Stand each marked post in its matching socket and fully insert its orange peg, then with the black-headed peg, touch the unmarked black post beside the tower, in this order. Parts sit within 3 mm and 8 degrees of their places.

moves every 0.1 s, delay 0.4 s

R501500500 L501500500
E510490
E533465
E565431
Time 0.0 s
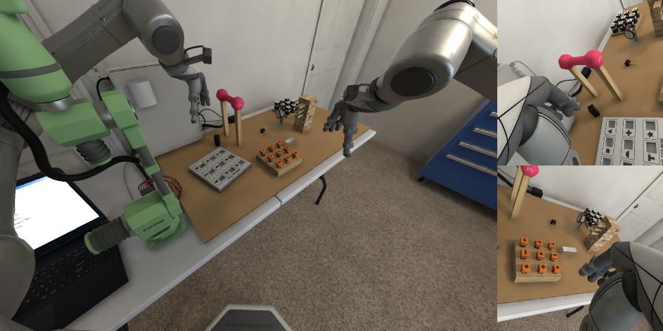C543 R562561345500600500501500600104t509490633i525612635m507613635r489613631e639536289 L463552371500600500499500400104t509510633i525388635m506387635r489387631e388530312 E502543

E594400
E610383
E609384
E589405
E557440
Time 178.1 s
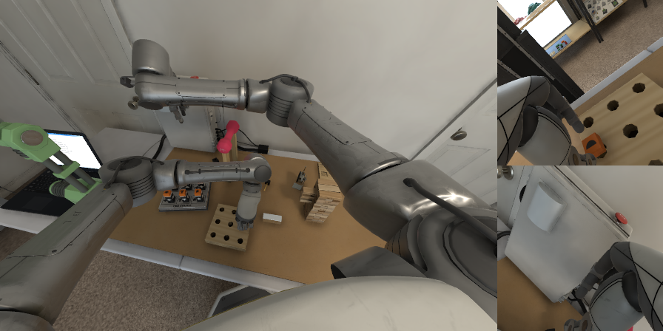C548 R438579383500600500496500600017t515527634i517574635m507547580r489544571e526546345 L497648312500600500520500598017t515473634i516425635m507453580r489456571e429577305 E482548

L499499499
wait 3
L500503498
L499508497
L499511497
L499510499
L500507499
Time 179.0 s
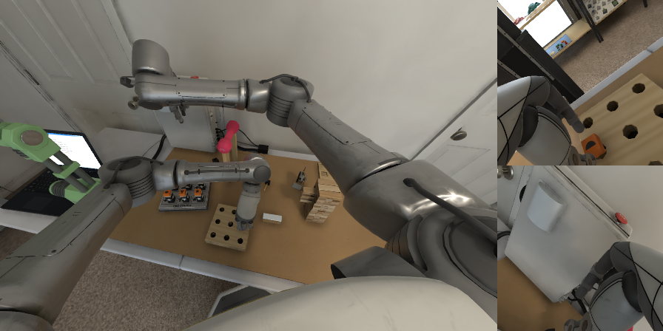C548 R438579383500600500496500600017t515527634i517574635m507547580r489544571e526546345 L496648312500600500520500598017t515473634i516425635m507453580r489456571e429577305 E482548

L500505499
hold
hold
hold
L500500499t500497500i500503500
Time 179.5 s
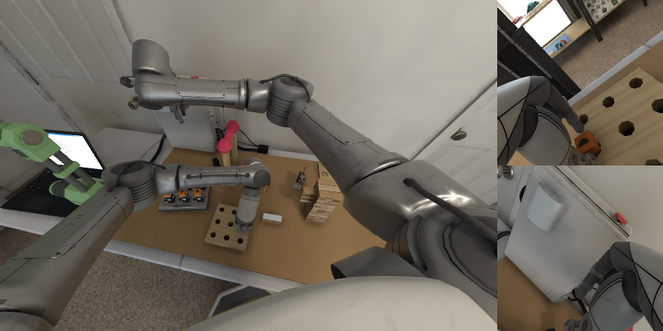C548 R438579383500600500496500600017t515527634i517574635m507547580r489544571e526546345 L496653312500600500520500598017t515473634i516425635m507453580r489456571e430579304 E482548

Lt501496500i500504500
L500501499t501496500i500504500
Lt501496500i500505500
Li500505500
L500497499t500497499i500504499
L500488499t501486496i502514496m500500498r500500498
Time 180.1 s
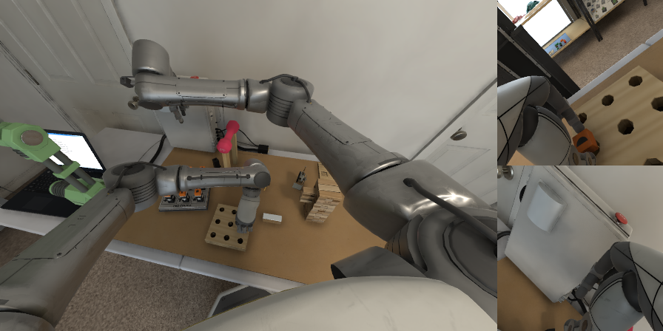C548 R438579383500600500496500600017t515527634i517574635m507547580r489544571e526546345 L496654312500600500520500598014t515470634i516427635m507453580r489456571e430580303 E482548

L500479499t502476491i504523491m500500496r500500497
L500474499t503473490i505526490r500500497
L500474499500499500500t503473490i505526489m500500497r500500497
L499479499500494500500t502474490m500500497r500500497
L496485500500488500500t502474490i501527489m500500497r500500497e486492500
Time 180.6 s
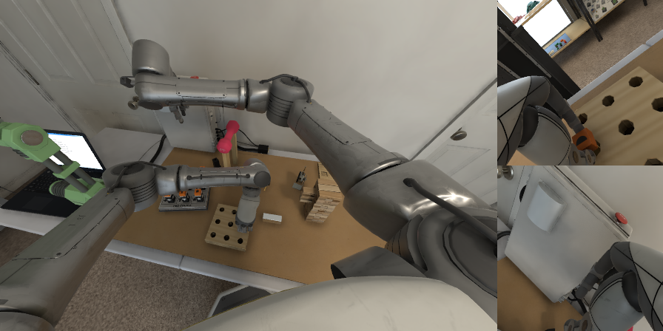C548 R438579383500600500496500600017t515527634i517574635m507547580r489544571e526546345 L496653312500600500520500598009t516468634i516431635m507453580r489456570e429579304 E482548

L492488502500480500500t503473490m500500497r500499497e479494498
L488487503500474500500t503473490i503526490m500500497r500499497
L484487504500470500500t503473490m500500497r500499497
L482488505500469499500t503473490m500500497
L481490506500468499500t503473490m500499497r500499498
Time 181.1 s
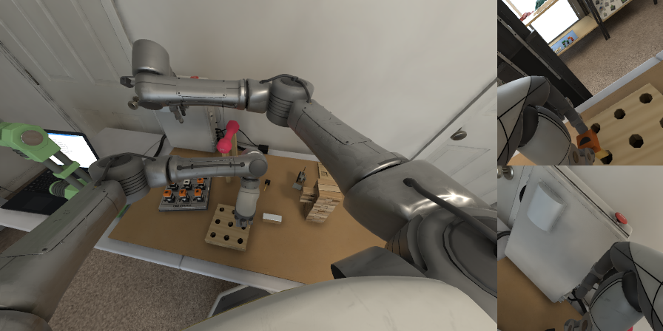C548 R438579383500600500496500600017t515527634i517574635m507547580r489544571e526546345 L495641312500600501511499599008t516467634i518432635m507453574r489456565e425574305 E482548

R501498498 L479491507499468500500t504473490i501526489
R503493494500497501500 L478492508499468500500t504473490m500498499r500499499e461498481
R507490488500493502500 L478493509500469499500t504473490e462497479
R515493477500489503500 L478494510501469499500
R524500467499486504500 L477494511500468500500
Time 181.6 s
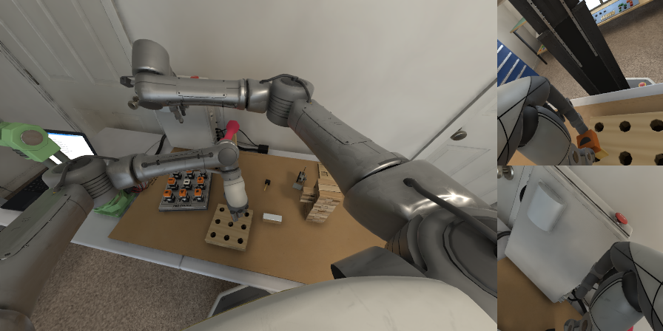C548 R438579383500600500496500600017t515527634i517574635m507547580r489544571e526546345 L488635315499600501459499591008t516467634i520432636m507453569r489454561e406572299 E482548

R533509461498484505500 L477495512500468500500
R540515460498483505500e558524503 L477495513501469500500
R545520462497483505500e563524499 L476496514501469500500
R548524466497482505500e567523494 L476496515500468499500
R550527473496482505500e571526487 L475498515500468499500
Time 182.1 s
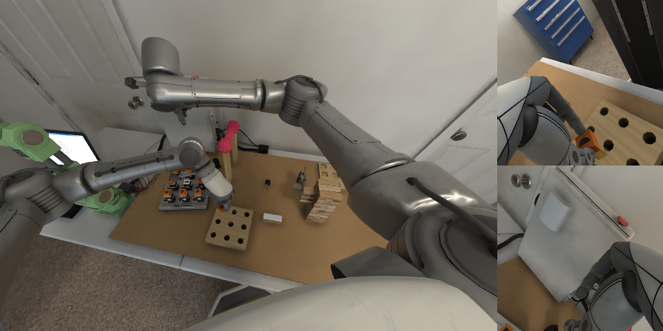C548 R443577375496600500482499598017t515527634i517574635m507547580r489544571e538548348 L476632320499600500415499553009t516467634i518432635m507451568r489454560e386571287 E482548

R552528480496482504500i499500500e572522481 L475497516501469500500
R553530487495483504500 L474498517501469500500
R554532493495483504500 L475499518501469500500
R554533499495483504500 L474499520501469500500
R552534505496484504500 L474500521501469501500
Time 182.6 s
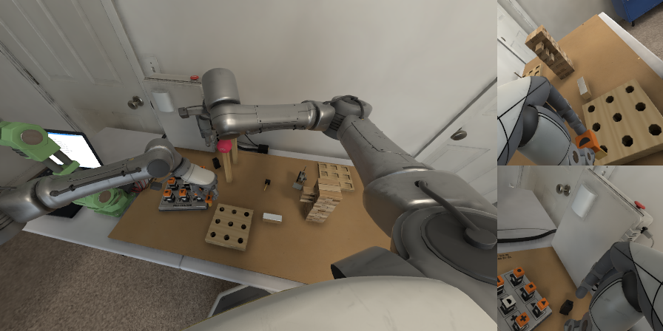C548 R466588357487599495452499588017t515527634i517574635m507547580r489544571e571560347 L462630328500600499400500497009t516467634i517432635m507451568r489453560e372570273 E482548

R550536511496485504500 L474501522500469501500
R548538515495485504500 L474501524501468500500
R544539518495487503500 L474502526501468500500
R540539520496489503500 L474502526501469501500
R535541520497489502500 L475503527501469501500
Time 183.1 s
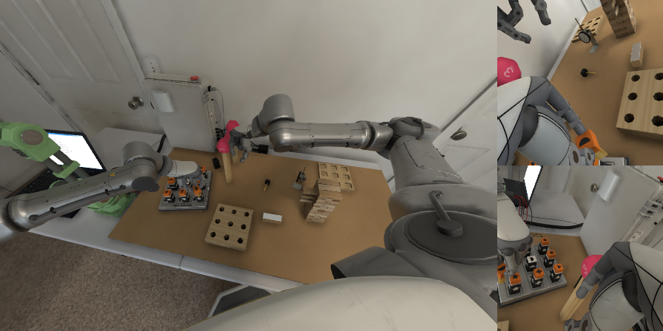C548 R493604355484597483428500569018t515527634i516574635m507547580r489544571e607565332 L448629338500600500418500443009t516467634i517432635m507451568r489453560e365573263 E482548

R530543520497490502500 L478503526501469501500
R525548519497490501500 L482504523500471501500
R521552516498491501500 L486503518500474501500
R515551511499493500500e482528506 L492502511501479502500
R509546507499494500500e481525506 L497502505501486502500
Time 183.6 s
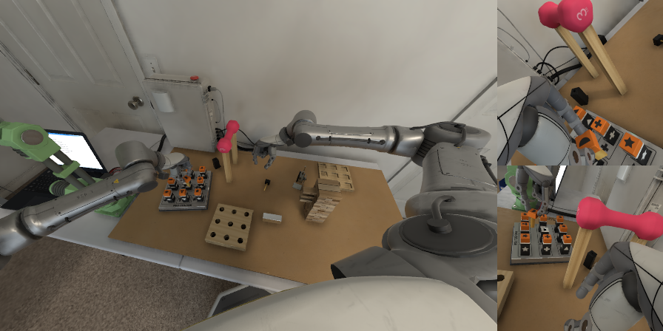C548 R515625365484595472414500550018t515527634i516574635m507547580r489544571e620562322 L434630352501600500462500408009t516467634i517432635m507451568r489453560e367582260 E482548

R503535503e483522505 L499507501500493501500
R500524500500498500500 L500512499
R500512498 L500508498
L500503498501500501500
hold
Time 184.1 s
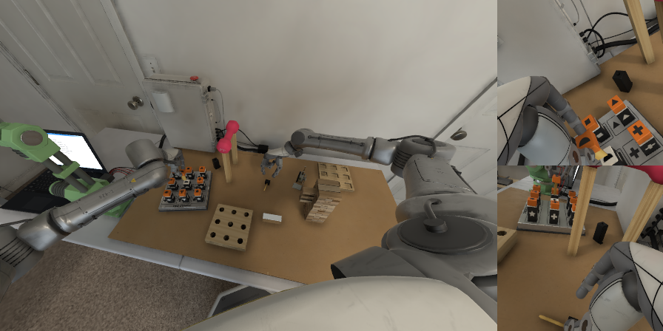C548 R525652372486593465407500537018t515527634i516574635m507547580r489544571e613575323 L428632360500600500503500400009t516467634i517432635m507451568r489453560e374589264 E482548

hold
hold
hold
R498498500
hold
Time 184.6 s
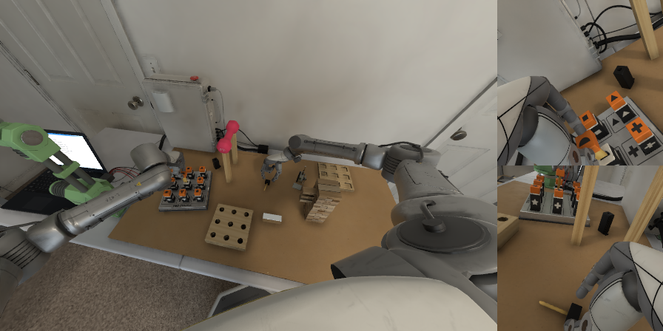C548 R525659372486593465406500535018t515527634i516574635m507547580r489544571e611579323 L428635360499600501505501400009t516467634i517432635m507451568r489453560e375592264 E482548

R498499499
hold
hold
hold
R500504499500501499500 L499499499501499498500
R501509499 L499499498502498497500
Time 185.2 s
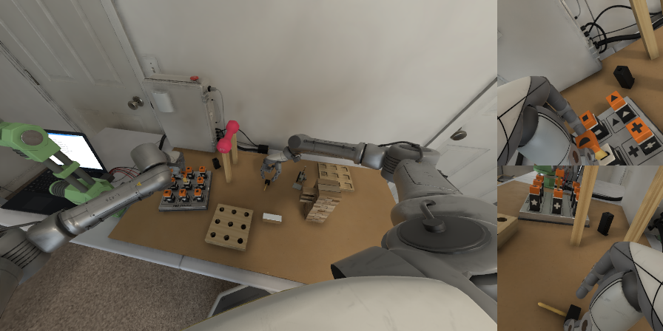C548 R525658373486593465406500535018t515527634i516574635m507547580r489544571e611580324 L428635360499600501505501400009t516467634i517432635m507451568r489453560e375592264 E482548

R500512499 L498500498503497497500
R500510499 L498500498503497498500
R500508499 L499500498502498499500
R500505499
L500501499
L500503499t507473490
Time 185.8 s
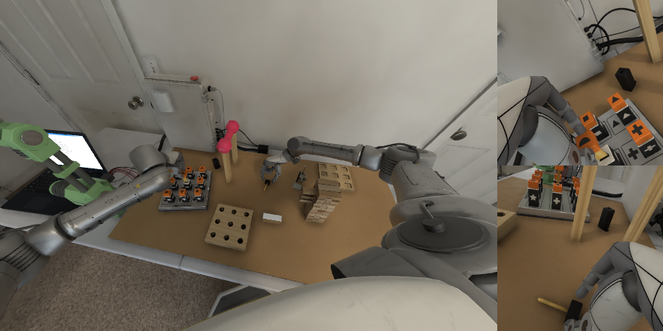C548 R525662373487593465407500536018t515527634i516574635m507547580r489544571e610581324 L428635360503600503508503400009t516467634i517432635m507451568r489453560e375593262 E482548

L500505499
L499504499
L499502498
L500500498t507473490
Lt507473490
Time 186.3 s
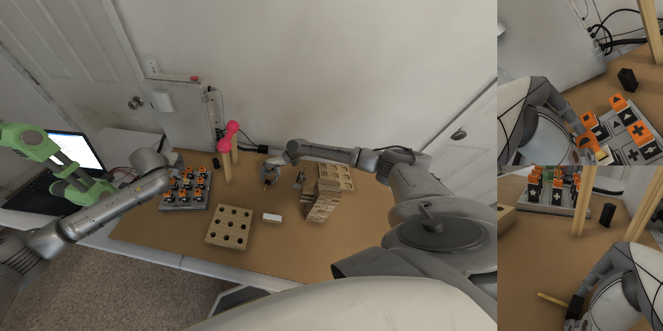C548 R525665373487593465407500536018t515527634i516574635m507547580r489544571e609583323 L427636360503600505509504401009t516467634i517432635m507451568r489453560e375595261 E482548

Lt507473490
Lt507473490
L499503499t507473490
L499506499t507473490i504525490e501500501
L500511499t507473490e502502500
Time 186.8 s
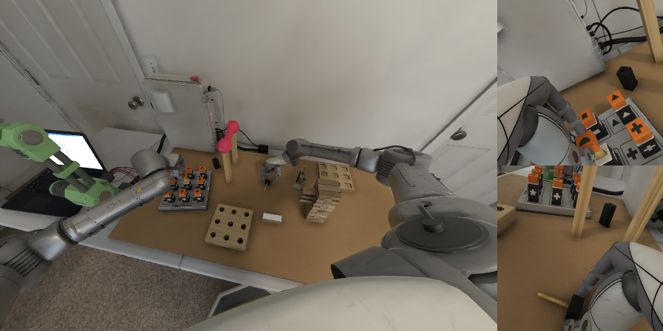C548 R525665373487593465407500536018t515527634i516574635m507547580r489544571e609583323 L427638360503600505509505401009t516467634i517432635m507451568r489453560e375595260 E482548

L500513499t507473490i502526489
L500514498t507473490i499527489
L499512499t508473490i501526489
L500508499t508473490i505525490
L500505499t508473490
Lt508473490
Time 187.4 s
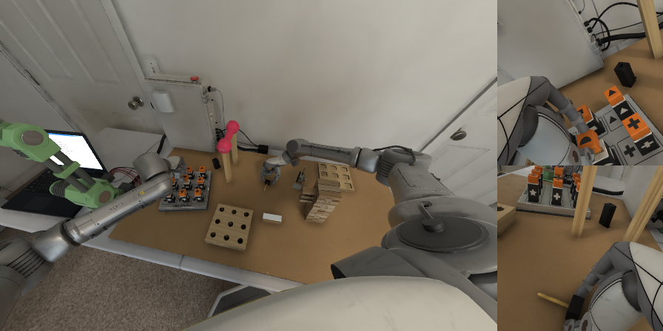C548 R525665373487593465407500536018t515527634i516574635m507547580r489544571e609583323 L427642360503600505509504401009t516466634i520432635m507451568r489453560e376597260 E482548

L500501499t508473490i502526489
Lt508473490
Lt508473490i500527489
Lt508473489i499527488
Lt509473490i501526489
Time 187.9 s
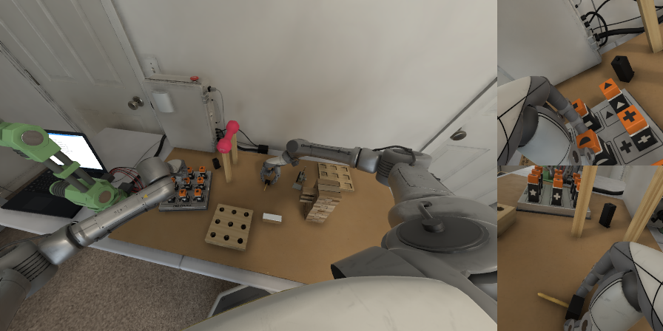C548 R525665373487593465407500536018t515527634i516574635m507547580r489544571e609583323 L427646360503600505509505401009t516466634i520432636m507451568r489453560e377599259 E482548

Rt500502500i500497500 Lt506483495i501516495
R499500499t500504500i500495500 L500500499t501497499i499503499
Ri500495500 L499499499t500501500i502500500
R500500499t500503500i500495500 Li501500500
R500500499t501503500i501495500 Lt500501500i501500500
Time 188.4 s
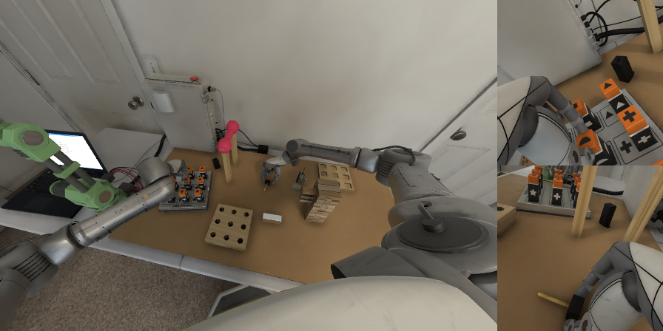C548 R525665373487593465407500536018t515527634i516574635m507547580r489544571e609583324 L427646360503600505509505401009t516466634i519432635m507451568r489453560e377599259 E482548

R500499499i501496499 L500498498i500499500
R500495499t501513496i502486495m500500498r500500498 L500493498t499503500i500496500
R500488499t502524492i504477491m500500496r500500497 L500483499t499504500i500496500
R500484499t503528490i505475490r500500497 L498476499500499500500m500501502r500501502
R500487499t503528490i504474489m500500497r500500497 L495477496500497500500i499499500m500501506r500502505
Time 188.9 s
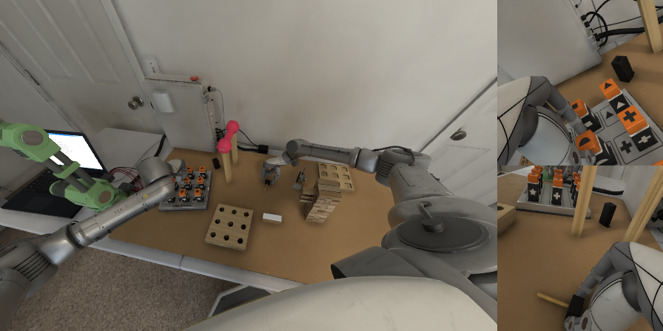C548 R525665373487593465407500536011t515530634i516569636m507547580r489544571e609583323 L427646360503600505509504401012t515469634i518430636m507451568r489453560e377599259 E482548

R501486503501501500500t503527491m500500497r500500497 L488480491499494500500m500500506r500503507
R504476510502502499500t503526490i498473488m500500497r500500497 L477478483499492500500i499500500m500500507r500502507
R506461517502503499500t504526490m500500497r500501497 L466476473498492501500i499500500m500501506r500501505e476483480
R505448522503505499500t504527490m500500497r500501497 L457479464r500500504e469477468
R501441524504506498500t504526490m500500497r500501497 L454484460498500501500e467475459
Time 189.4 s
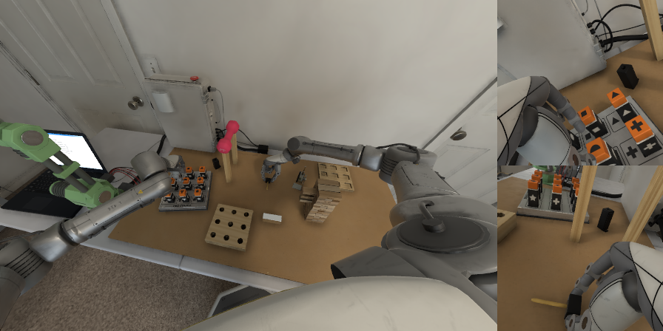C548 R525661373487593465407500536008t516533634i523567636m507547576r489544568e610581323 L426638360503600505511505401018t515473634i518426636m507452571r489455562e375596260 E482548

R497439524505506497500 L457490459497505501500m500500501
R492439523506507497500m500501498r500501498e498469510 L464494465497508501500
R486439522507508497500e494469512 L473497474498508501500
R480440520507509496500 L483499483499506501500
R474442518507510495500 L493500491
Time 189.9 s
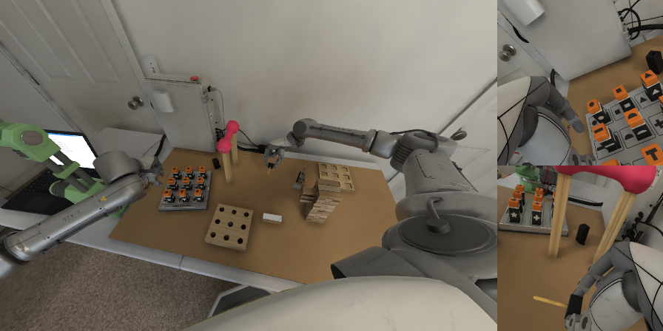C548 R527640383486595471410500543008t516533634i520567635m507547571r489545563e614569325 L409628345502600503520503402018t515473634i517425636m507453579r489457571e362587245 E482548

R468444517508510495500 Lm500500501
R462449515508511494500
R457453513509513493500
R451459511509515492500t506526490m500501499r500501499
R446467509509516490500t507526490
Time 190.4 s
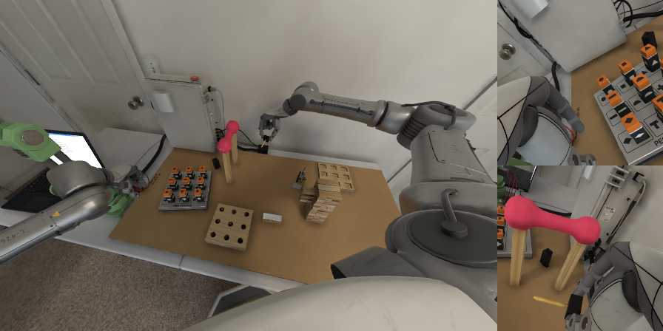C548 R519608395490598484417501556009t516533634i520567635m507548569r489546561e611554331 L397627333500600501509501400018t515473634i516425636m507453579r489457571e354578230 E482548

R441477507510518489500t507526490
R439489504510519488500t507526490e423492524
R440503502509521487500t507526490e415496518
R443515500507522486500t508526490e411502509 L500499499
R448528497506522487500t508526490e410508502
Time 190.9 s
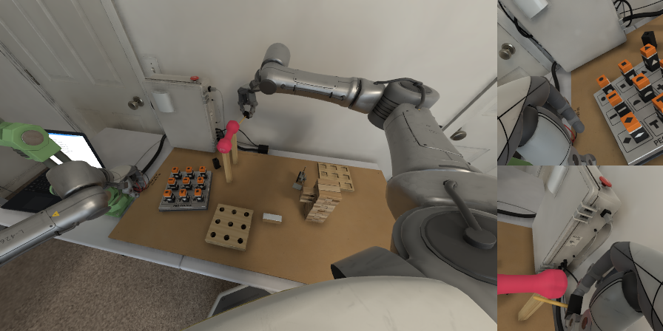C548 R495585403501600500434501575009t516533634i521567635m507549568r489547560e590546343 L397627333500600500510500400018t515473634i516425636m507453580r489457571e354577230 E482548

R455539495506521487500t508526490
R464549494504521487500t509526490
R474556493503521487500t509527490
R486562491502520488500t509527490
R497563490501518490500t509527490
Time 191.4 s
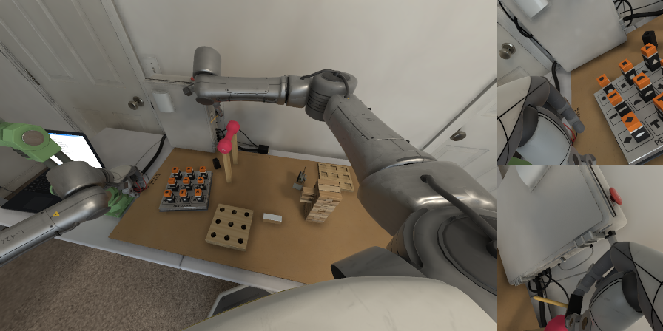C548 R466588405525596507467501594009t516533633i521567635m507549568r489547560e548544350 L397627333500600500510500400018t515473634i516425636m507453580r489457571e355577230 E482548

R508559490500515491500t510527490
R517552490500512493500t510527490e471531476
R523542491500509495500t510527490e489525486
R524529493500506496500t510527490e500519494
R517516494t511527490
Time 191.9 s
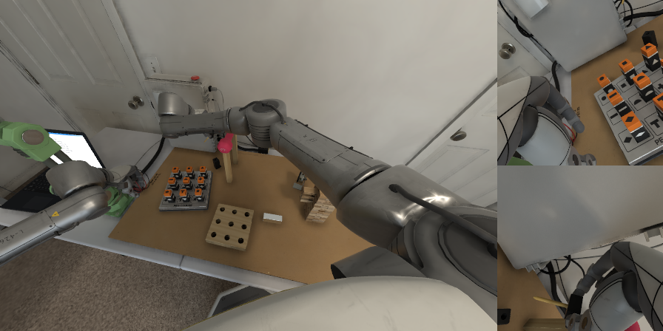C548 R455616401547588498504501600009t516533634i521567635m507549568r489547560e512560338 L398627333500600500510500400018t515473634i516425636m507453580r489457571e355577230 E482548

R509508496t511527490
R504508497t511527490
R503508498t511527490
R502505498t512527490
Rt512527490
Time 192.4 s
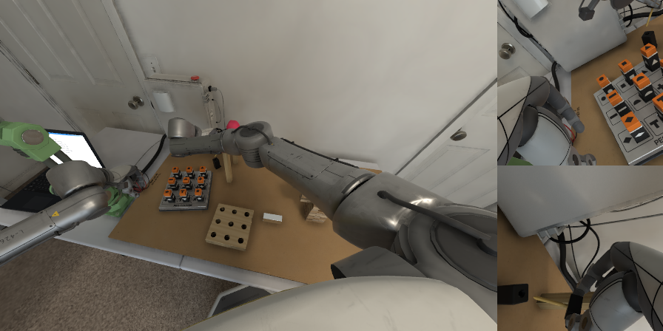C548 R464635398553584490519499598009t516533634i521567635m507549568r489547560e508570333 L398627333500600500510500400018t515473634i516425636m507453580r489457571e355577230 E482548

Rt512527490
Rt513527490
Rt513527490
Rt513527489
R504499498t513527489 L502499499
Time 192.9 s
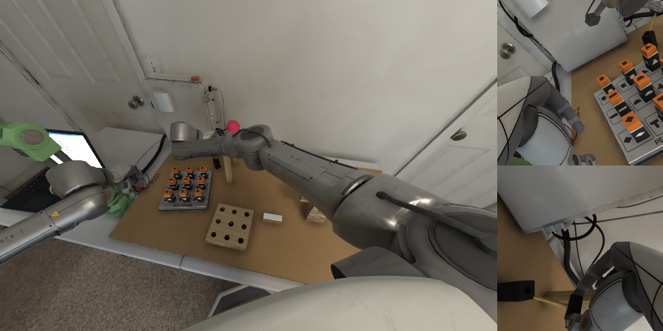C548 R464638397554584490519500598009t516533634i521567635m507549568r489547560e508572332 L398627333500600500510500400018t515473634i516425636m507453580r489457571e355577230 E482548

Rt514527489
Rt514527490
Rt514527490 L502499500
Rt514527490
Rt514527490
R502499501t514527490
R502500504499500500500t514527490
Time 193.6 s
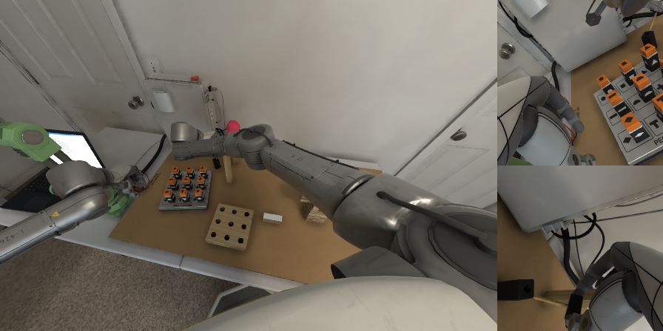C548 R465638397554584490519500598009t516533633i521567635m507549568r489547560e509572333 L398627333500600500510500400018t515473634i516425636m507453580r489457571e355577230 E482548

R501501504t514527490
R501502501t514527490
R502502499t514527490
R503503499t514527490
R505504499t514527490
